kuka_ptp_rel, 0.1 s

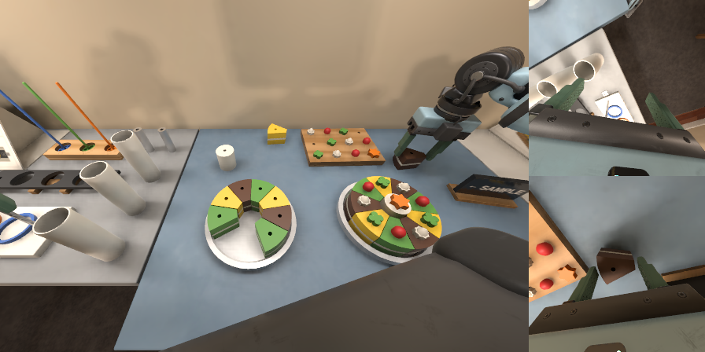R joints 137 83 -99 100 -88 94 44, 448 -523 47, 1 0 -100, -47 -88 0, 70. L joints 150 67 -86 123 117 -108 96, 380 308 194, -1 0 -100, -58 81 0, 110. Torso joints 325. Base. Head -16 50. Camera 214 -21 381, 62 -18 -77, -28 -96 0

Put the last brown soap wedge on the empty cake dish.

R: PTP_REL {A1 -0.09, A2 -0.04, A3 -0.05, A4 -0.02, A5 -0.02, A6 -0.13, A7 0.02}
R: GRIP(55.0)
